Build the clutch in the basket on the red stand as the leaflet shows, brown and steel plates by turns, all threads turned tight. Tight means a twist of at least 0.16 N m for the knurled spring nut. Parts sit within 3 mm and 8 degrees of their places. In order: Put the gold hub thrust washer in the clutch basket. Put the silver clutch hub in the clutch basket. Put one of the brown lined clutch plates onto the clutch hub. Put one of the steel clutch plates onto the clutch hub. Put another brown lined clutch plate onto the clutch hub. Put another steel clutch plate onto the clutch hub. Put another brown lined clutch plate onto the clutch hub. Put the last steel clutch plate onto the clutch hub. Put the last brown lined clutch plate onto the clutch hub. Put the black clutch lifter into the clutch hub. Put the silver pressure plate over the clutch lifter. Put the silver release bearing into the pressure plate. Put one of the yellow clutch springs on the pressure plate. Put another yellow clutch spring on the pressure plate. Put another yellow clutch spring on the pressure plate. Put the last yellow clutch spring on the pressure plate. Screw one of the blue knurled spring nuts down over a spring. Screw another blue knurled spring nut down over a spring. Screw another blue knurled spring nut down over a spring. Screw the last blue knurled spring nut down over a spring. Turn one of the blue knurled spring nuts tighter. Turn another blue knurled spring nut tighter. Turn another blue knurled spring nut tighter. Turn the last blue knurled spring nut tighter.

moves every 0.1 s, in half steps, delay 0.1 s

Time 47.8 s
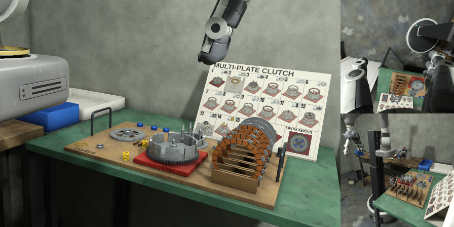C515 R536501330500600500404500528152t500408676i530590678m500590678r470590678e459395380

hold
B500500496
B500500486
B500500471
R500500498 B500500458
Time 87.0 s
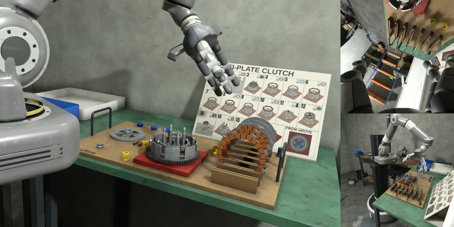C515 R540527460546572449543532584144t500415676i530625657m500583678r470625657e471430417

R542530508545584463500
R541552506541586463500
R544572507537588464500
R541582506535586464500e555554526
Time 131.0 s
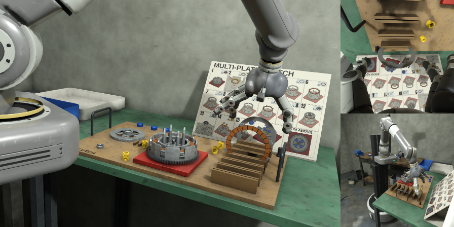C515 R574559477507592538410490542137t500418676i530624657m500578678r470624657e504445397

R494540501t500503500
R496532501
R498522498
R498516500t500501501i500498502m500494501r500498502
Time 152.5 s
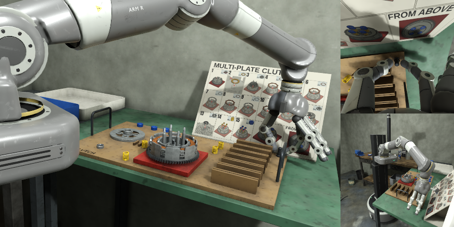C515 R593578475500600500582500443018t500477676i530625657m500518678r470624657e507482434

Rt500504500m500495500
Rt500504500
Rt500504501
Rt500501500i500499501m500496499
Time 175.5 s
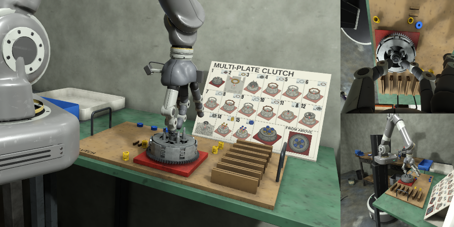C515 R510558454500600500541500591024t500476676i530620661m500523678r470621660e456420406

R436464490500462500500
R417498487498450500500
R407538486498444500500
R405564487500442502500
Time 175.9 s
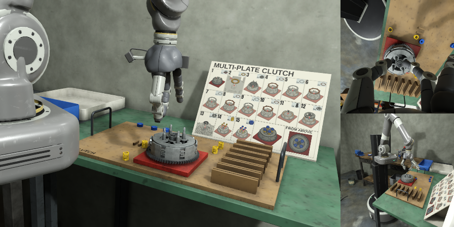C515 R496551452501600500514500599027t500474676i530625657m500524678r470624657e449416396

R421574488500452502500
R444570491500466500500
R467554493500480500500
R485532496500492502500e502510528
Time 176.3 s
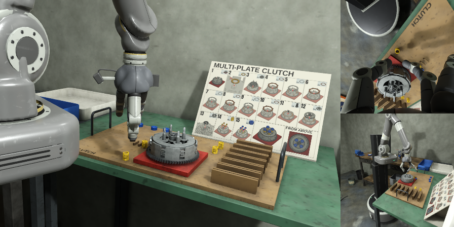C515 R479566449501600500478500598027t500474676i530625657m500524678r470624657e448417400

R496514499500498502500e501506516
R498504500
hold
hold
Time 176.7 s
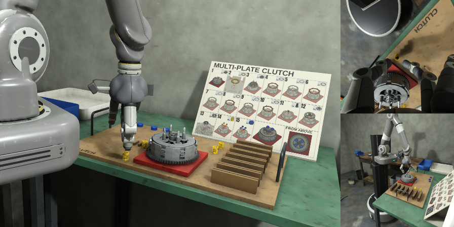C515 R477570449500600500474500597027t500474676i530625657m500524678r470624657e449418404

hold
R500510502
R500522502
R500530502
R502534500
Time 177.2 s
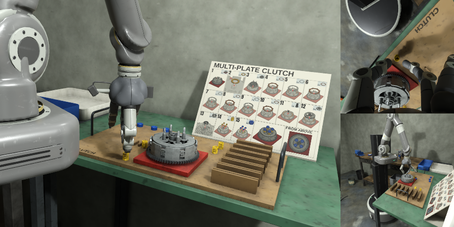C515 R477572449500600500474500597027t500474676i530625657m500524678r470624657e450419406

R502528498
R500520498
hold
hold
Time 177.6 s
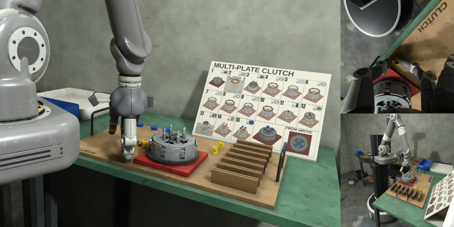C515 R477579449500600500474500597027t500474676i530625657m500524678r470624657e453421412

hold
R500500500t500505500m500495500
hold
Rt500505500m500495500
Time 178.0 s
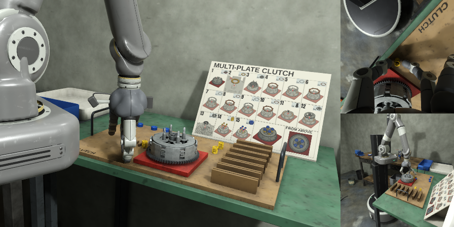C515 R477579449500600500474500597024t500475676i530625657m500522678r470624657e453422412

Rt500505500m500495500
Rt500505500m500495500
Rt500505500m500495500
Rt500501499m500497499
Rt500503498i500497503m500494497r500495505
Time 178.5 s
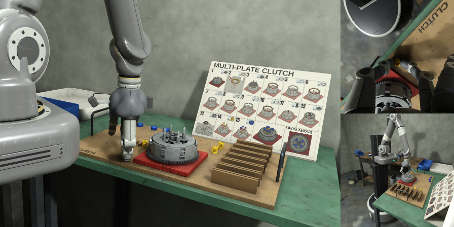C515 R477579449500600500474500597014t500480676i530625657m500518679r470624657e453422412

R502494500i500494505r500493506
R504484501t500505499i500492507m500493498r500493506
R515464504t500505499i500493506r500493506
R532440507500498500500i500493505r500493505
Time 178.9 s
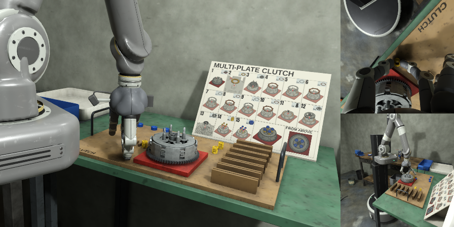C515 R478577449500600500474500597013t500480676i530620661m500517678r470618662e452421410

R554418510500496500500i500496503
R579404514500494500500
R594406518498492500500i500497502r500496502
R602416520498492500500r500496503
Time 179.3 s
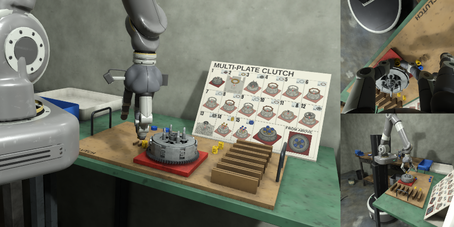C515 R489560451500600501471499596013t500481676i530614666m500517679r470611667e450417399

R600446519500494500500r500495503
R592484516500494500500i500497502r500496502
R571514511r500498501
R544526509498498498500
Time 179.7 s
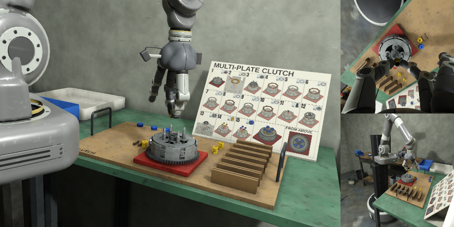C515 R510548455499600500466499594013t500481676i530611668m500517679r470606671e455418400

R523520504500498498500
R508508501
hold
hold
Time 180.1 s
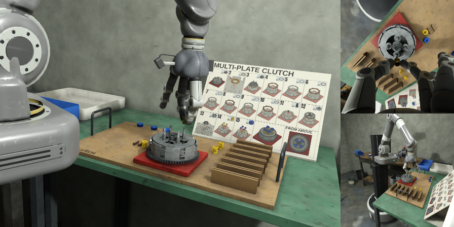C515 R517552456499600500465500594013t500481676i530609669m500517679r470606670e460421405

hold
hold
R500508498
R499518496
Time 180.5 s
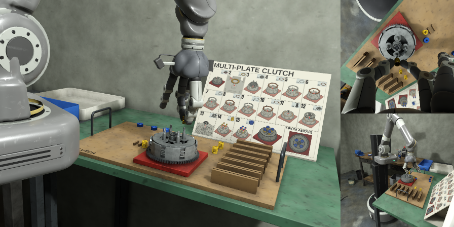C515 R516553456500600500465500594013t500481676i530609669m500517679r470606670e460421405

R499536496
R500548498
R500542500
R500526500
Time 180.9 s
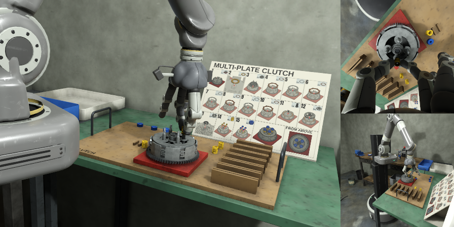C515 R516561456500600500465500594013t500481676i530609669m500517679r470606671e463423409

R500512498
hold
hold
hold
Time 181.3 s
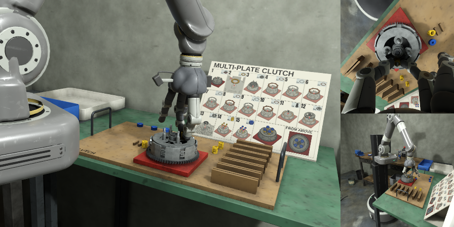C515 R516563456500600500465500594013t500481676i530609669m500517679r470606671e464424410

R500500500t500502500m500496499
R500498500t500501500m500499500
Rt500499500m500502500
R500498500t500497500m500503500
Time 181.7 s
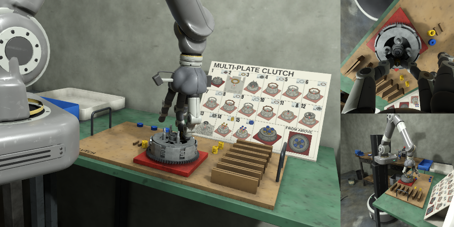C515 R516563456500600500465500594014t500480676i530609669m500518679r470606671e464424410

R502486500t500496500m500504500
R505474503t500494500i500504497m500506500r500505497
R518466511500498500500i500510493r500511492e492498499
R536468525500496500500i500512491m500503499r500514490
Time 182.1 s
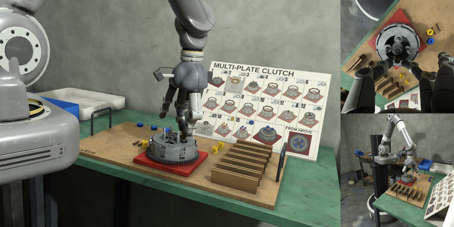C515 R517559456500600500465500594024t500476676i530611668m500523679r470608669e463423408

R559492543500494500500i500510492r500512491
R579520554500494500500i500506495r500509493
R584550556500494500500i500505496
R575566551500494500500
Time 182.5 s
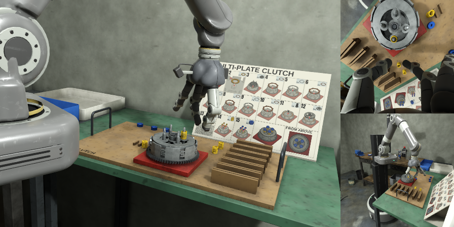C515 R531559466500600500461500592027t500474676i530621661m500524678r470623659e469428415

R554558536500494498500
R534538521502496498500r500501499
R514518510i500501499
hold
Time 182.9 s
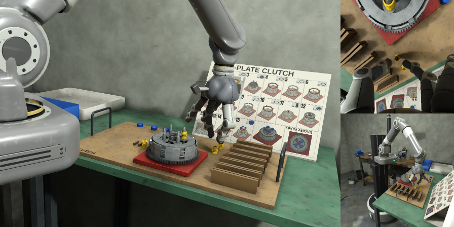C515 R542570473499600499458500591028t500474676i530624657m500525678r470624657e481440425

hold
hold
hold
R500510500
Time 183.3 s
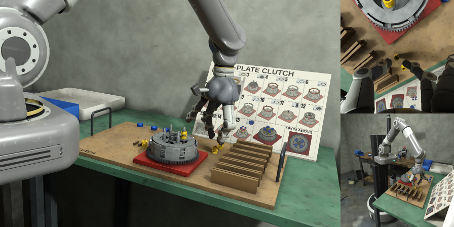C515 R542570473500600500458500591028t500474676i530625657m500525678r470625657e481440425

R500520500
R502530500
R502534500
R500530498
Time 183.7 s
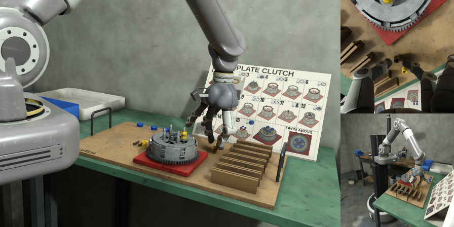C515 R542575473500600500458500591028t500474676i530625657m500525678r470625657e482442426

R500520498
R500508500
hold
hold
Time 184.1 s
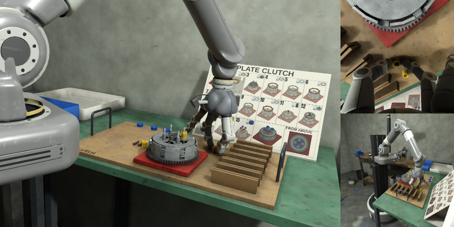C515 R542579473500600500458500591028t500474676i530625657m500525678r470625657e484444427

hold
Rt500506499m500495500
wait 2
Rt500505500m500495500
Rt500504500m500495500
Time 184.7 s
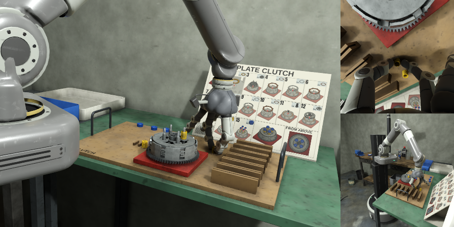C515 R542579473500600500458500591018t500479676i530625657m500520678r470625657e484444427

Rt500504500m500495500
Rt500501499i500499500m500498499
Rt500503498i500495504m500494497r500495505
R498494498i500493506r500493506
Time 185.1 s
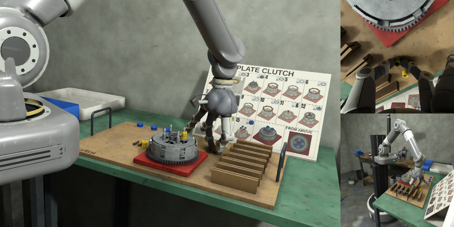C515 R542579473500600500458500591014t500480676i530623658m500518678r470624658e484444427

R495480497t500504499i500493506m500493498r500493506
R484456490500498500500i500492506r500493506
R465428481500494500500i500492506r500493505
R442408469500492500500i500492505m500494498
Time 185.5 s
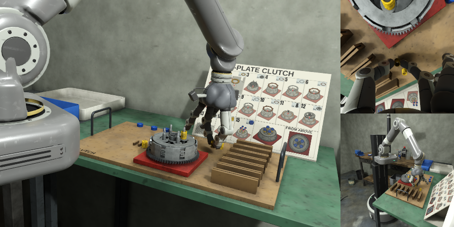C515 R538570471500600500456500590013t500481676i530614665m500517678r470615665e479437423

R420400456500488500500i500492505r500498502e419422436
R406410446498486500500t500504499r500496502
R400432443498486502500
R404460446498486502500
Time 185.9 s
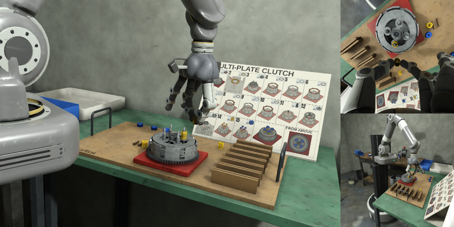C515 R522552462501600501448500586013t500481676i530607670m500517678r470611668e465425411

R413486451498488502500i500499501r500496502
R431506462498490502500
R454520475498492502500
R475520486
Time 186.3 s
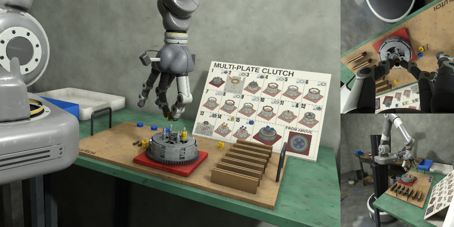C515 R505550452501600501441500581013t500481676i530606671m500517678r470606670e453417397

hold
R498502498
hold
hold
hold
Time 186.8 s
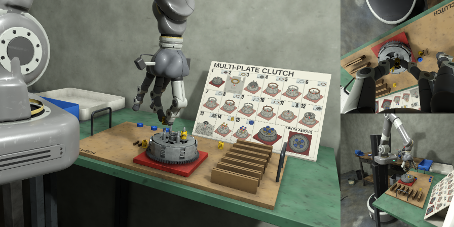C515 R502552451500600500440500580013t500481676i530606671m500517678r470606670e453417397

R502508500
R502518498
R502536498
R502546500
R500540500
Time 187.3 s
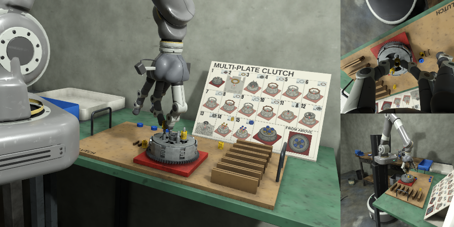C515 R503558450500600500440500580013t500481676i530606671m500517678r470606670e456418401

R500528500
R498514498
hold
hold
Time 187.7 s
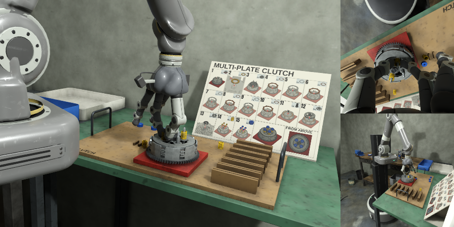C515 R503563450500600500440500580013t500481676i530606671m500517678r470606670e458420403

R500498500t500503499m500496499
Rt500501500m500499500
Rt500499500m500501500
R500496500t500498500m500502500
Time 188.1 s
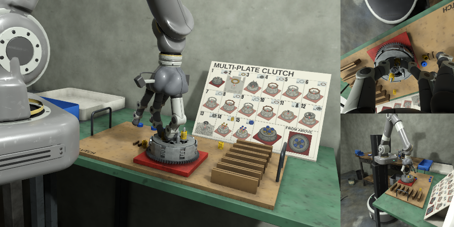C515 R503563450500600500440500580014t500481676i530606671m500518678r470606670e458419403

R500486500t500496500m500503500
R500472500t500495500m500504500
R502456502t500495500i500509494m500504500r500509494
R507450505498498500500i500514490r500513492
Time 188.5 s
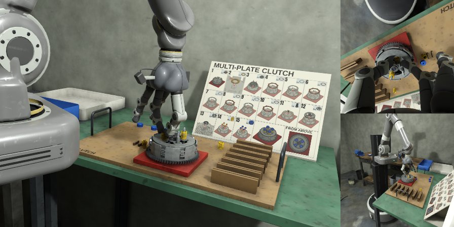C515 R503558450500600500440500580022t500477676i530606671m500522679r470606670e455418400

R523462517498492500500i500515489r500513491
R542480532500486500500i500511492r500511492
R562494547500480500500i500507495r500506495
R580500556500476500500r500505496
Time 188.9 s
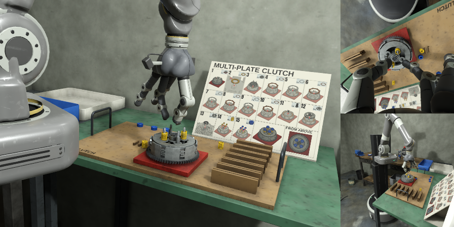C515 R508551454500600500436500577026t500474676i530621660m500523679r470618663e456418400

R589504563500474500500i500501499r500504496
R592510566500472500500i500501499
R590528567500472500500r500502498e565554563
R589548565502472498500i500503497e567566564
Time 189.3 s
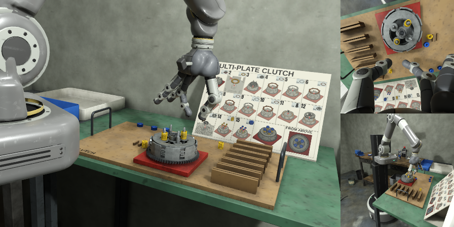C515 R526552468499600499422500562026t500474676i530622659m500524679r470621660e469426412

R580566560502474498500r500503497
R571572552502478498500r500505496
R552558536502484498500
R530538524502490498500r500504496
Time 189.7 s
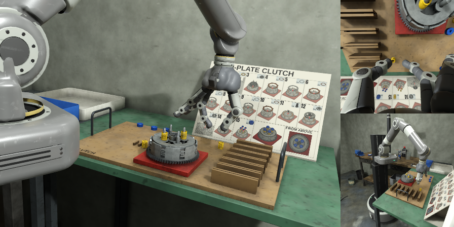C515 R544565481499600499411500546026t500474676i530622659m500524679r470621660e484442425

R512516510r500501499
R502504502
hold
hold
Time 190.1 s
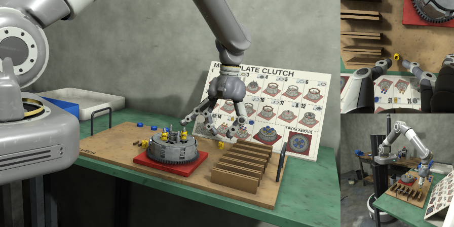C515 R548570484500600499409500542026t500474676i530622659m500524679r470625657e488448428

hold
R500510498502500500500
R501522496
R501532496
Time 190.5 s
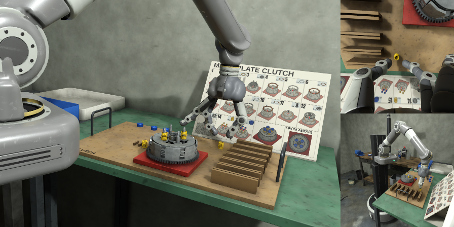C515 R548572484500600500409500542026t500474676i530622659m500524679r470625657e489448427

R500534498
R500528500
R500520500
hold
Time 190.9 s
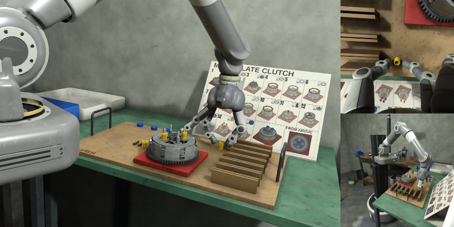C515 R548578483500600500409500542026t500474676i530622659m500524679r470625657e490451429

hold
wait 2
Rt500505500i500502498m500495500
Rm500494500
Rt500505500m500494500
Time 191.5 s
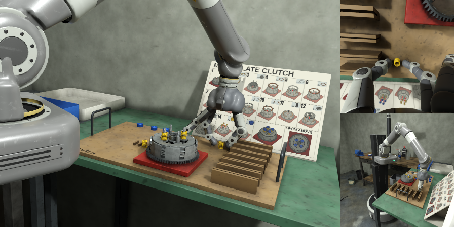C515 R548579484500600500409500542025t500475676i530622659m500523679r470625657e490451429

Rt500505500i500503497m500494500
Rt500505500m500494500
Rt500501500m500498499
Rt500503498i500502498m500494497r500497503
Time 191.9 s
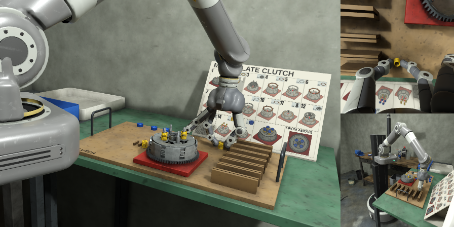C515 R548579484500600500409500542014t500480676i530621660m500517679r470625657e490451429

Rt500504498i500499501m500493496r500493506
Rt500505498i500497503m500492497r500493506
R496486499i500496503r500493506
R491468493500496500500i500496503r500493505
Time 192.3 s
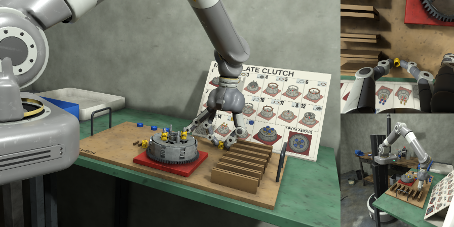C515 R548579483500600500409500542013t500480676i530618663m500516678r470619662e490451429

R471438484500490500500i500497502
R451414471500482500500i500496503r500497502
R425398459500474500500i500495503r500496503
R407400448498468500500i500495503r500495503
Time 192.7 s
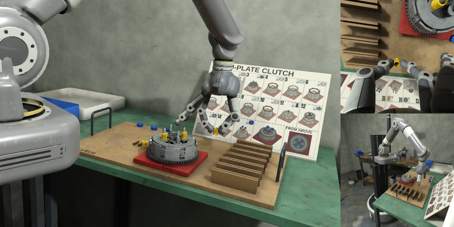C515 R540564479501600501405500533013t500480676i530613666m500516678r470613666e484441423

R398422441498464502500
R398448441498462502500i500496503r500498501
R406476444498466502500i500496502r500497501
R416498453498470502500
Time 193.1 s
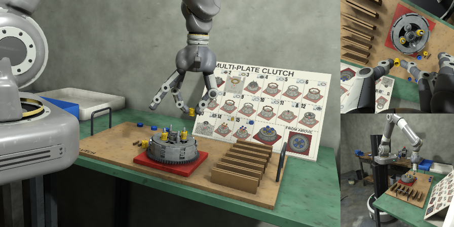C515 R519549467501600501400501506013t500480676i530608669m500516678r470608670e468424406

R438516465496478503500
R464522479498486502500
R484516490
hold
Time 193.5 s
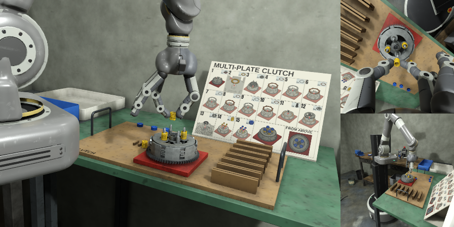C515 R507552460500600500400500491013t500480676i530605671m500516678r470605671e461419400

R498500500498500500500
hold
hold
hold
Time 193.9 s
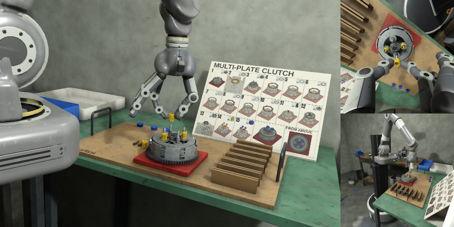C515 R507552460500600500400500491013t500480676i530605671m500516678r470605671e461419400

R502508500
R502518500
R502534500e509508519
R500546500
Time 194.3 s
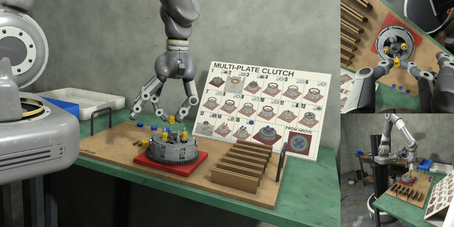C515 R507555460500600500400500491013t500480676i530605671m500516678r470605671e462420401

R500542500
R500528498
R500512498
hold
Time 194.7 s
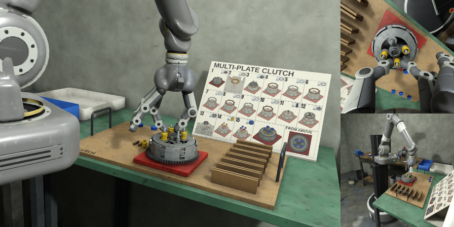C515 R507563460500600499400500491013t500480676i530605671m500516678r470605671e465422406

hold
Rt500504499m500495499
R500498498t500501500m500498500
Rt500499500m500501500
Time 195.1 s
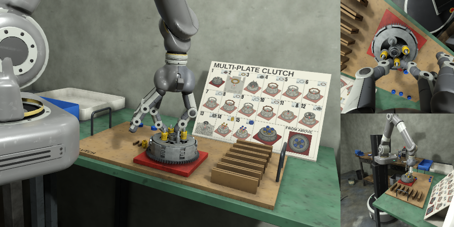C515 R507563460500600500400500491013t500480676i530605671m500517679r470605671e465423406

R500496500t500497500m500502499
R500486500t500496500m500503499
R498470502500506500500t500495500m500504500
R491454507500522500500i500509494m500506500r500509494
